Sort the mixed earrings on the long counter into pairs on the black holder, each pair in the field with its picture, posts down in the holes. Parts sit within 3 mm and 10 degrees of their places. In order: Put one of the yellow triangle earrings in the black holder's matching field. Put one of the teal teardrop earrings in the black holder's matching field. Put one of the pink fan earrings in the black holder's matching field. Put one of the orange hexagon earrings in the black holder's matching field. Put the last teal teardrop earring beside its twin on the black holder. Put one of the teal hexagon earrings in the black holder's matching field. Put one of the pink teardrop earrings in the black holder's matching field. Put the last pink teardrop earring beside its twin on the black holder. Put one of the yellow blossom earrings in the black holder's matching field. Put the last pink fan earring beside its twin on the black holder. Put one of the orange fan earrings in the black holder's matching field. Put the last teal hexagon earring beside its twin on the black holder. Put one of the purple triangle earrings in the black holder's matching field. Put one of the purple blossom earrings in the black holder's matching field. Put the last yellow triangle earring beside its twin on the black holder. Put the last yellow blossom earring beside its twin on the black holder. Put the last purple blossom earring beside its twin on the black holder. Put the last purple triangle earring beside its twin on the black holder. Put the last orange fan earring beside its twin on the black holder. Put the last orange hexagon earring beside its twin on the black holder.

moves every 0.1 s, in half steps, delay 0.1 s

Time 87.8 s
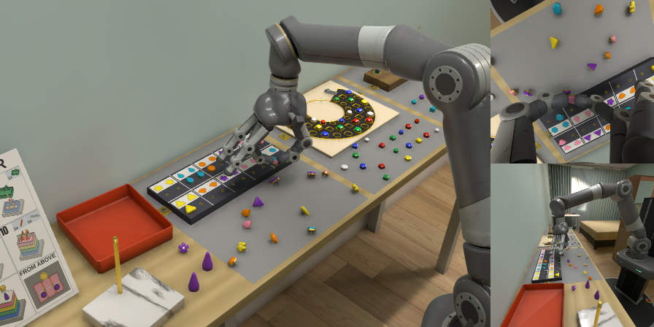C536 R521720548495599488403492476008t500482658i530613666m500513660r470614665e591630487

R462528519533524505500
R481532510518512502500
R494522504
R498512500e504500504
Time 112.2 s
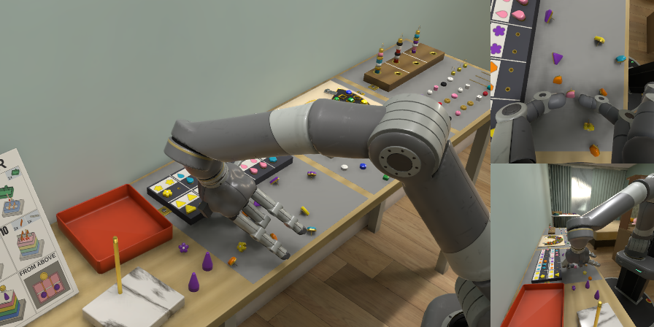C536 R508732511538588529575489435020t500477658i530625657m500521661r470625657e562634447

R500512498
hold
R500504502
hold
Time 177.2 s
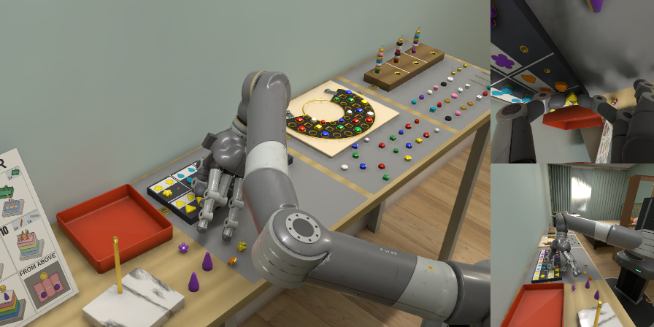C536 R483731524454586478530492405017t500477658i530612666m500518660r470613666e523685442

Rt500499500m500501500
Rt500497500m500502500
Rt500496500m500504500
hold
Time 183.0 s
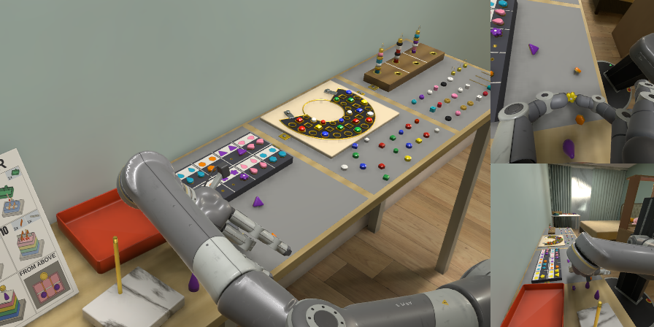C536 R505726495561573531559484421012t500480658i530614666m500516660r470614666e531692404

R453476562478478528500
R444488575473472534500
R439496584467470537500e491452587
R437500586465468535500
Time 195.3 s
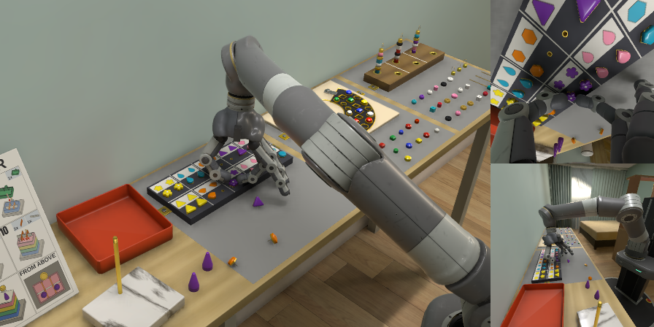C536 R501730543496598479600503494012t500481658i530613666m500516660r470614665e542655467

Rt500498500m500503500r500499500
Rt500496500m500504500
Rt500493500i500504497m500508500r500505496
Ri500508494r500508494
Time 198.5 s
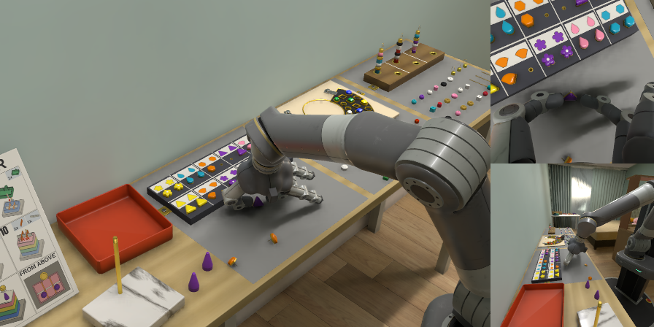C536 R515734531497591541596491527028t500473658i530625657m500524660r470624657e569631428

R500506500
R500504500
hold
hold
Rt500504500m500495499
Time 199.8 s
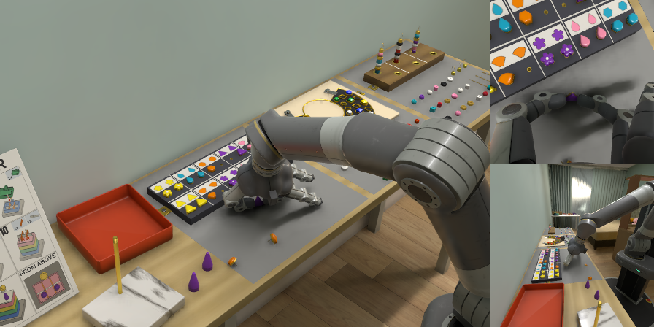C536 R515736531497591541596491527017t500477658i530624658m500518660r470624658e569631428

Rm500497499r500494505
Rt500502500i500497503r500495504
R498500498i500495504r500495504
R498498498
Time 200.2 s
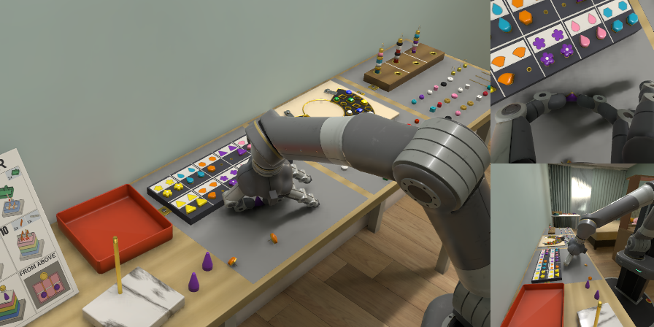C536 R515736531497591541596491527017t500477658i530619662m500518660r470618662e568631429

R500488500
R500472502
R498446504498504500500
R497428508494510499500
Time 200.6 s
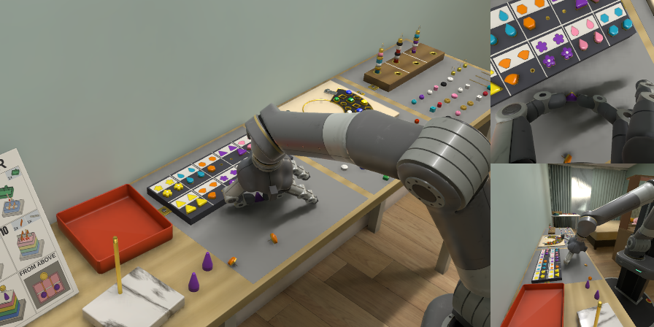C536 R515731531497591541596491526017t500477658i530615665m500518660r470614665e570631428

R492440521486524497500
R485462531478536498500t500502499i500499501r500499501
R481484538472542498500
R483494538472542500500
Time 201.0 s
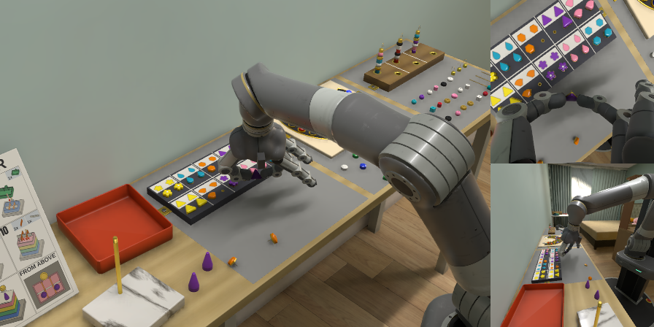C536 R513720535506595529599492507017t500477658i530615665m500518660r470614665e565633433

R485500539472542502500i500502498
R485502541470546507500
R484502546469550511500
R482502548467554513500i500498501
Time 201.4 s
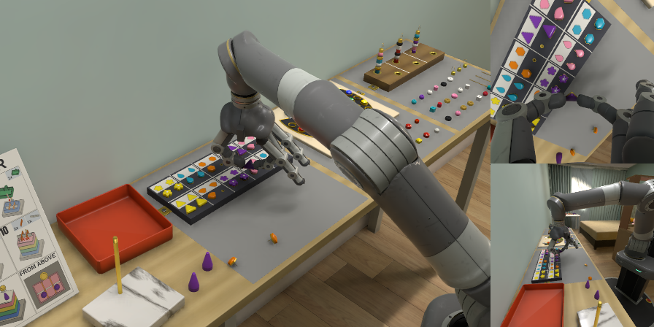C536 R509719543509599505596492474017t500477658i530616664m500518660r470613666e551642451

R480502552465562519500
R481502560464570527500
R481502562465572535500
R481502560469572539500
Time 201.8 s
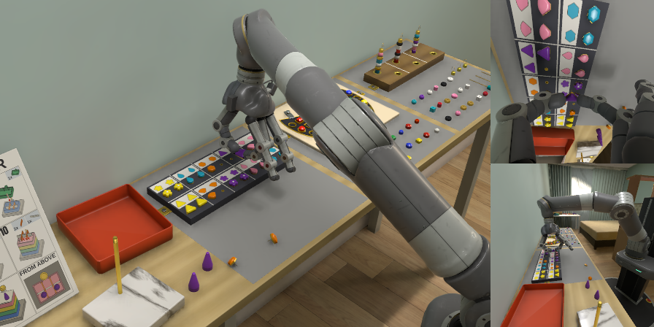C536 R504719555489597478573493432017t500477658i530614665m500518660r470613666e547652475

R482508552477566538500
R486520543485556533500
R490530529490540525500e488514497
R495534516495522514500
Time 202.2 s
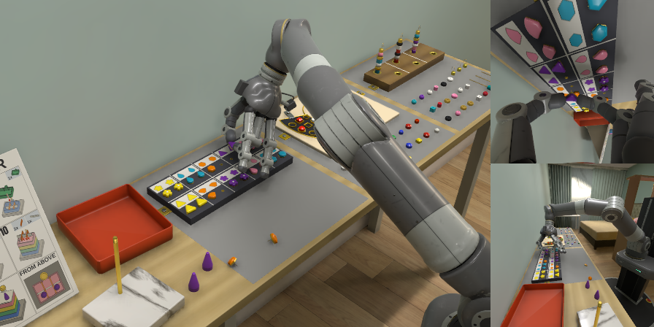C536 R499722565454586476537494407017t500477658i530614665m500518660r470613666e549656485

R499528506501510506500
R500518502
R500508500
hold
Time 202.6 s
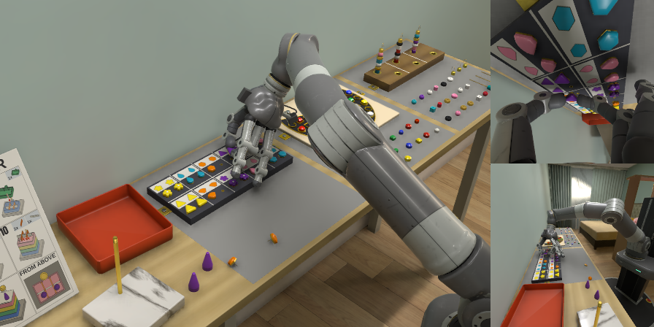C536 R499727567449583479531495405017t500477658i530614665m500518660r470613666e546658484

hold
R502500500
R502504500502500498500
R502508498504498496500
R500512498
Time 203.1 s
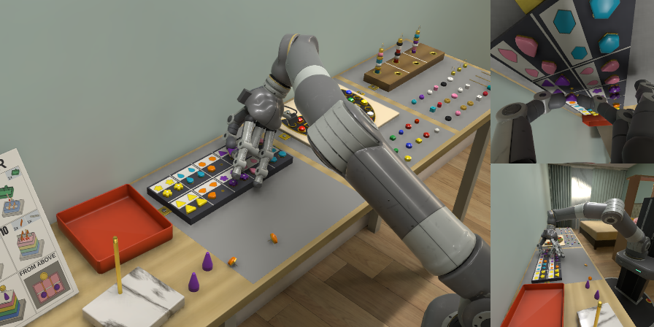C536 R499728567450584480531495405017t500477658i530614665m500518660r470613666e546659484

R500512500
R500510500
R502508500
R502506500502500498500
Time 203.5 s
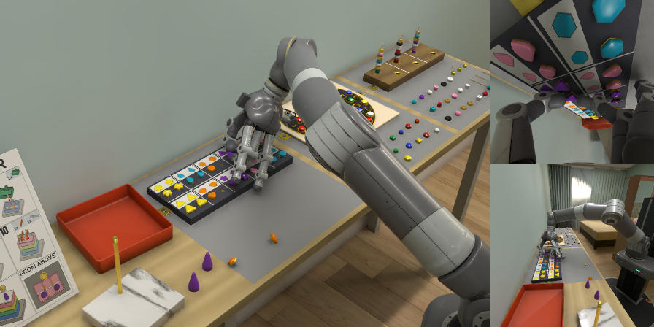C536 R499731567451585480532496405017t500477658i530614665m500518660r470613666e545659483

R500502500
hold
hold
Rt500501500m500499500
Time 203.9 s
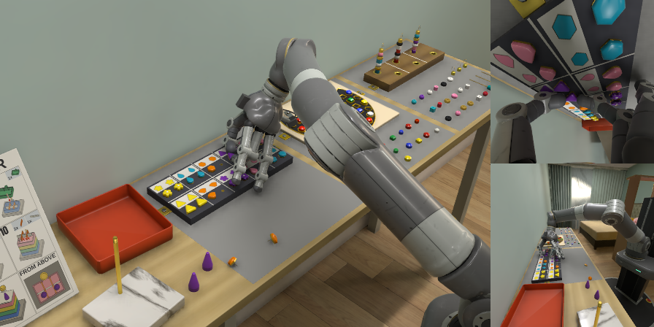C536 R499731567452585480532496405017t500477658i530614665m500518660r470613666e545660483

Rt500500501m500499500
Rt500498500m500502500
Rt500497500m500503500
Rt500496500m500504500
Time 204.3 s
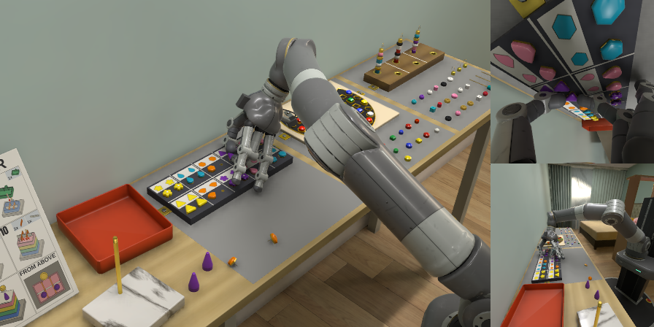C536 R499731567452585480532496405018t500477658i530614665m500518660r470613666e545660483

hold
hold
Rt500497501
R500496500
R500488500
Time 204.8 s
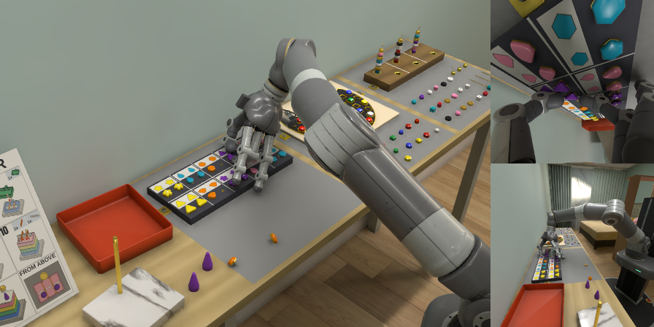C536 R499731567452585480532496405025t500474658i530614665m500522661r470613666e545660483

R500470500500498500500t500501500i500503498m500501500r500503498
R502450498i500507495r500507495
R503448494500492498500t500502499i500508494r500508493
R505464488502482496500t500502500i500507494r500507494
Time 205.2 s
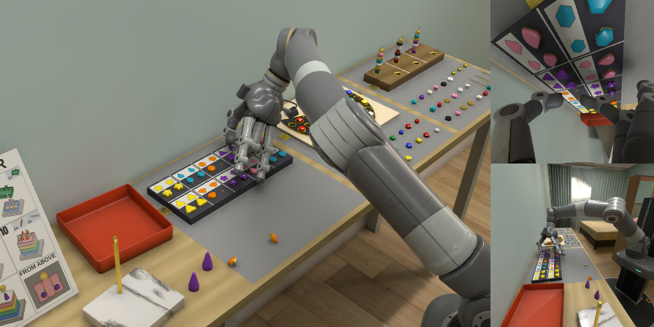C536 R499723566452585480533496406026t500474658i530618663m500523661r470618663e547657483

R506482479503470492500i500505496m500500499
R509492467505456488500r500504497
R512498457509440485500
R516500448513430483500
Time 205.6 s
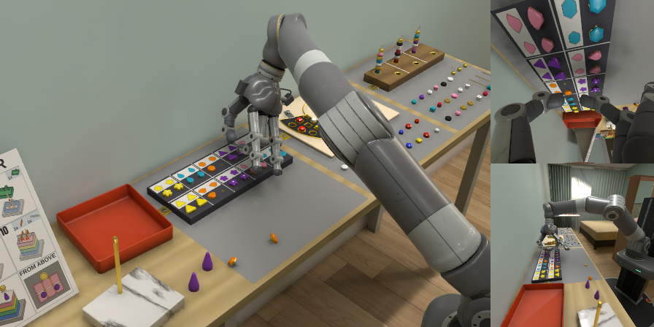C536 R502720560466590471558496419024t500475658i530625657m500522660r470625657e550654484

R519498440517422483500
R518498434521416484500
R520498432525414486500r500501499
R522498432525414490500i500500499
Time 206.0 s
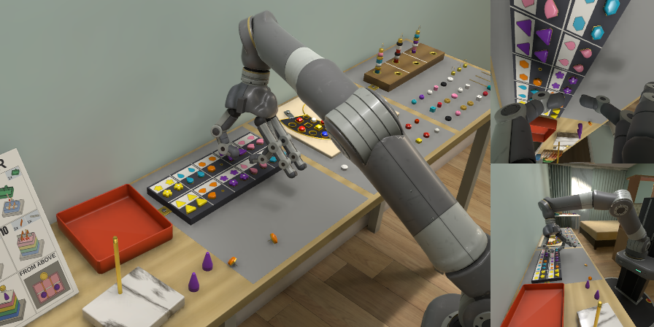C536 R507719547494596473594496466024t500475658i530624657m500523660r470624658e552649478

R524500430526414494500
R526500430526414498500i500501499
R526498432526418504500i500505496r500502498
R525500436523422508500i500505496
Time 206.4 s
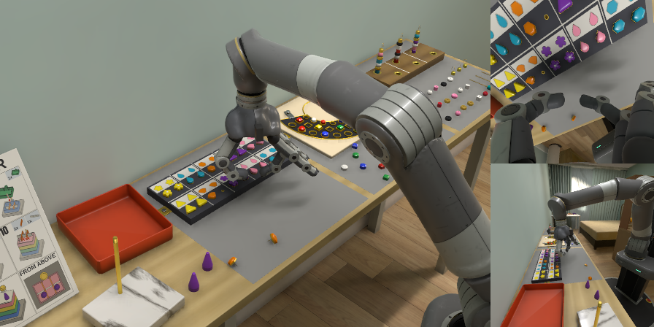C536 R512719532507600495595494530024t500475658i530621660m500523660r470623658e561636458

R523500440521426508500i500503497
R521500444519432510500
R523500446515434513500
R524500450511436515500
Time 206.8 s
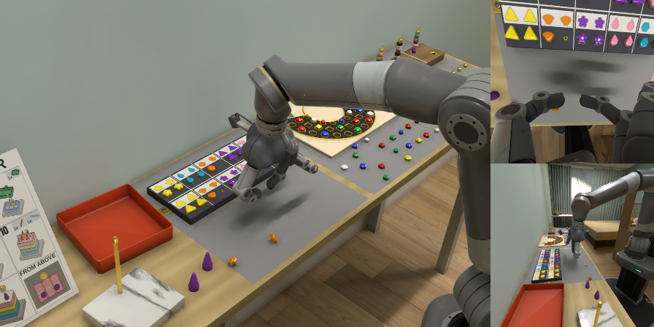C536 R517719519496599513565493576024t500475658i530623659m500523660r470623659e586622448

R522500452509438515500i500503497
R522500452508438517500
R520500456506442518500
R521504462503448516500i500504496
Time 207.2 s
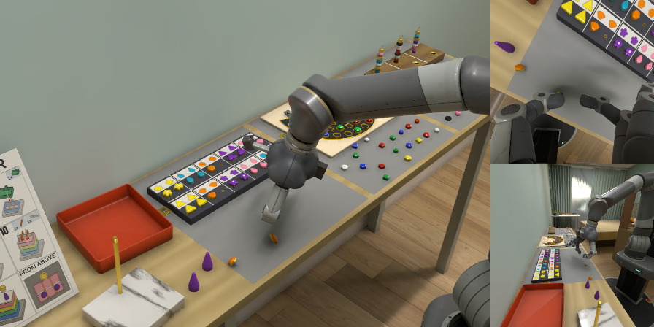C536 R522719509476596514522492597024t500475658i530622659m500523660r470623659e615618453

R516516471501460512500
R510526479499472508500
R505536490498486504500
R502538498498496502500
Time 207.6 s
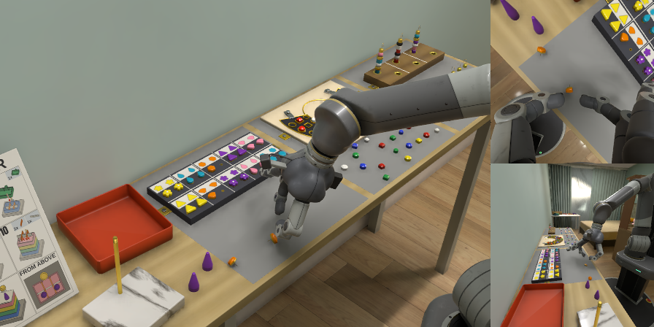C536 R524724503466594507495491599024t500475658i530622659m500523660r470623659e629619458

R500528500500498500500
R500514500
hold
hold
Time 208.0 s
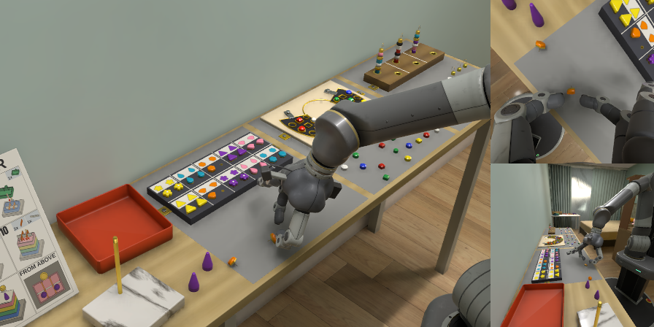C536 R524729502465594506493491599024t500475658i530622659m500523660r470623659e626619457

R500502500t500501500i500503498r500502498
R500510502t500501499i500502498m500498499r500501499
R500520502500502500500t500502499i500499501r500499501
R500524500t500501500i500501499m500499500r500502498
R500522500t500501500i500497503m500499500r500500499
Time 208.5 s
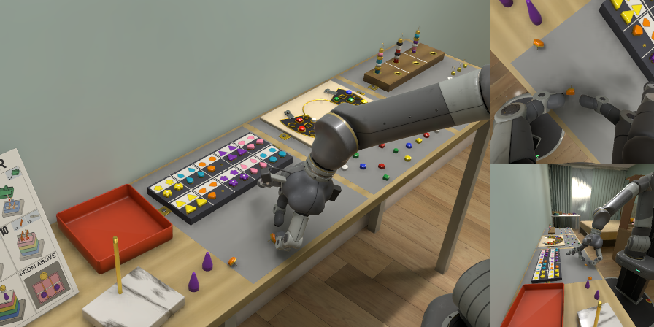C536 R524731503465594506494491599022t500476658i530624658m500521659r470622660e624619457

R502516500m500499500r500499501
R500510500t500499500i500502498m500501501r500504497
R500506500t500501500i500502498m500499500r500504496
R500504500i500500499m500498500r500501499
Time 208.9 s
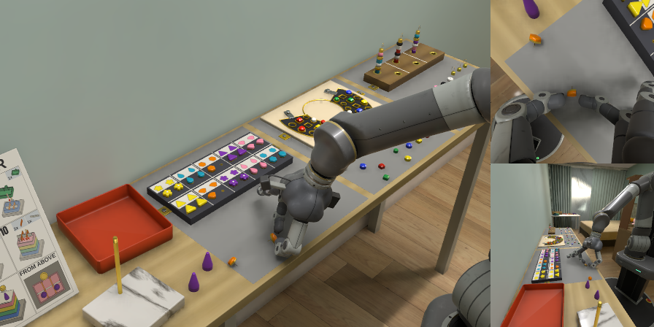C536 R525735503465594506494491599021t500477658i530621660m500521659r470620662e621618456

Rt500501500i500503497m500500501r500504497
Ri500505496
Ri500503497m500501500r500505496
Ri500505496r500503497
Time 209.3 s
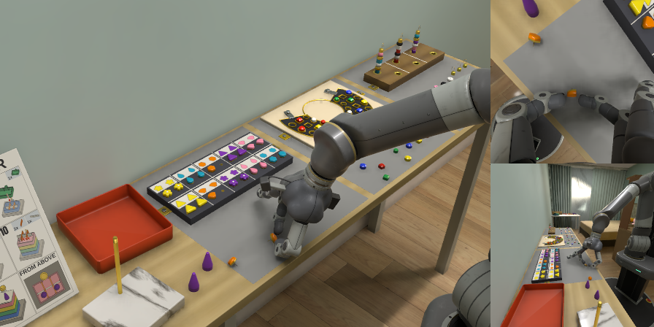C536 R525736503465594506494491599020t500477658i530620661m500520660r470622659e621618456

Rt500504500m500495500r500501499
Rt500505500
hold
Rt500504500m500495500
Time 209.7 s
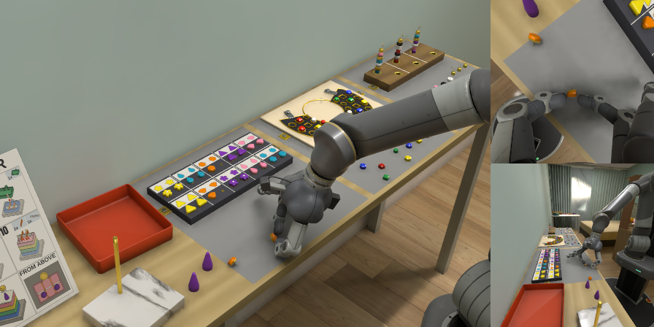C536 R525736503465594506494491599015t500479658i530624657m500518660r470622659e621618456

Rt500503500m500495500
Rt500499500m500499500
Rt500500499i500498502m500497498r500501499
Ri500496504r500499501
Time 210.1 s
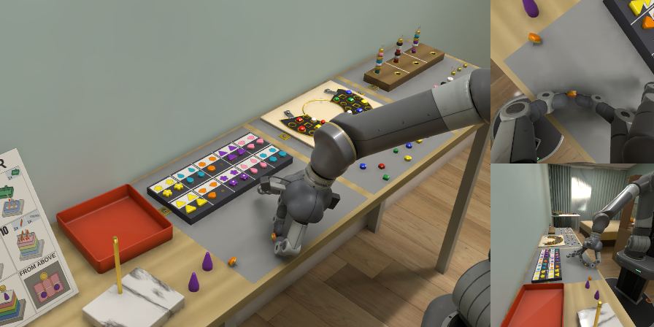C536 R525736503465594506494491599010t500482659i530624657m500515661r470622659e621618456

Rt500502499i500495504m500496498r500498502
Rt500503499i500496503r500498502
Ri500497502m500497499r500498502
Ri500495504
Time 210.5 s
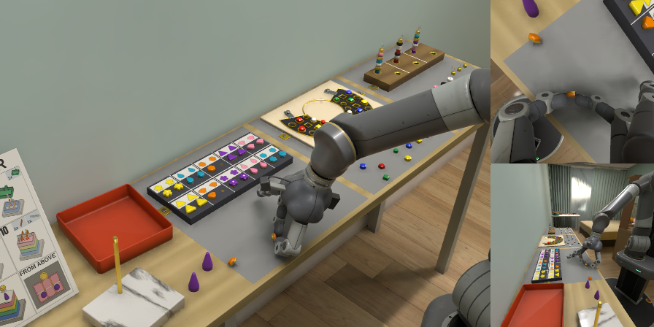C536 R525736503465594506494491599010t500481658i530619662m500514660r470620661e621618456

R500498500
R500488500
R500472502
R498446502500502498500
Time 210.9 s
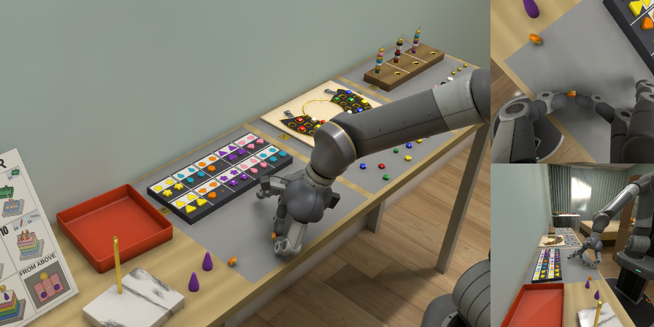C536 R524734503465594506494491599010t500481658i530615665m500515661r470619662e622618456

R494428504500508496500
R487438513497522488500
R478462520496534480500
R468486525494540476500
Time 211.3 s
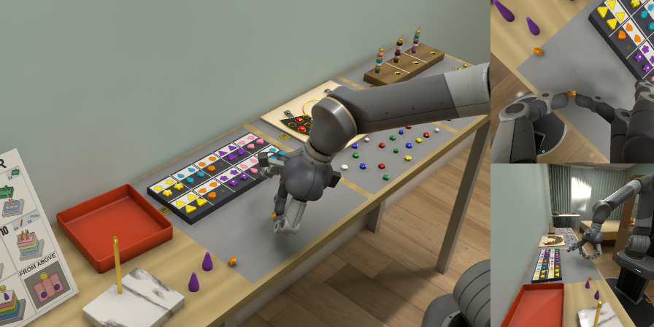C536 R524721504470595508502492600010t500481658i530614665m500515661r470619662e625618456

R468496529494544474500
R469500531492546475500
R467500533488548475500e366524487
R465500535486550475500e371534513
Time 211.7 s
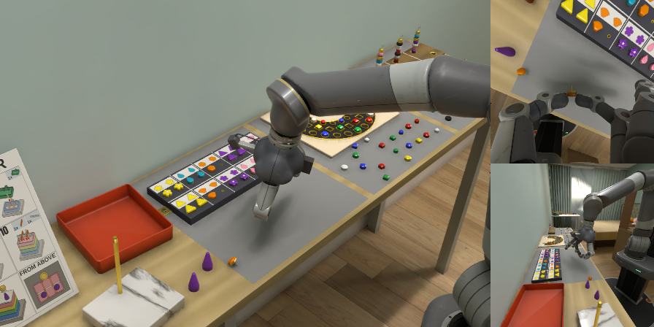C536 R517719510491599510534494594010t500481658i530614666m500515661r470619662e599619449

R465502539482552475500e378544532
R465502539478554478500e381556544
R465502541476556480500
R464502543472558480500
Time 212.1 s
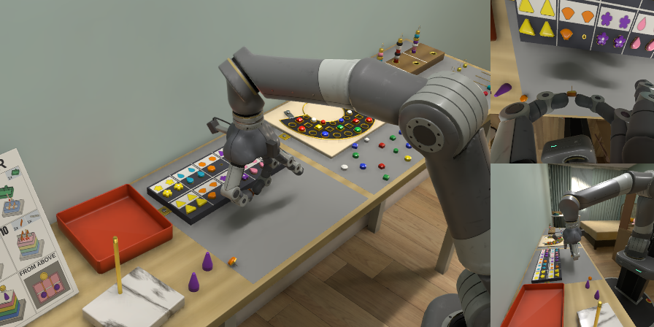C536 R510719518512599495568496573010t500481658i530614666m500515661r470619662e571629455

R464502545468562483500
R464504547465564489500
R464504547463564493500
R470508543466556497500
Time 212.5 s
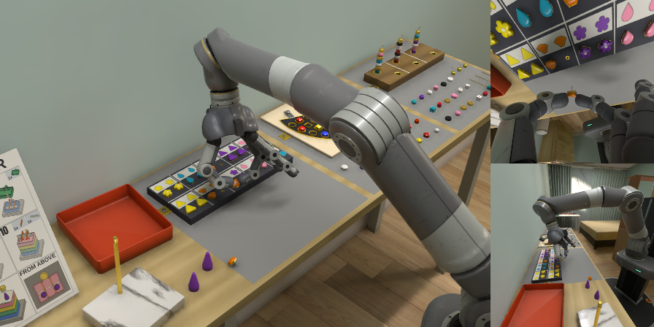C536 R501720528515593465594497535010t500481658i530614666m500515661r470619662e552647474

R477516534472544500500
R486522521482528504500
R493528509490514503500
R498522502
